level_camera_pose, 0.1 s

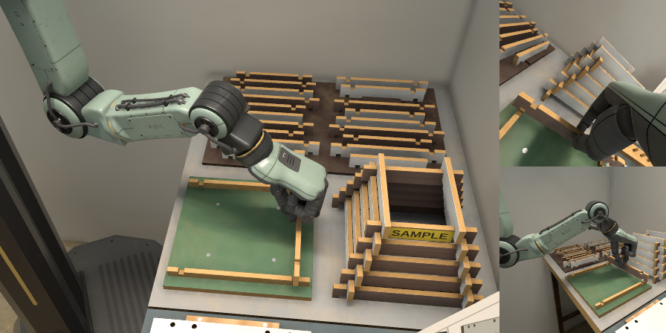R 71 744 581, 3 99 -11, 98 -5 -20, 0, tips 20 45 148, 22 68 150, 8 54 76, -14 51 68. Base. Camera 818, -2 73 69, 100 2 0
R518686395503599489598495480000t500500500i500500500m500500500r500500500 B500500500

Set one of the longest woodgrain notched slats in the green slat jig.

R518687396504599488598494480000t501509497i502491497
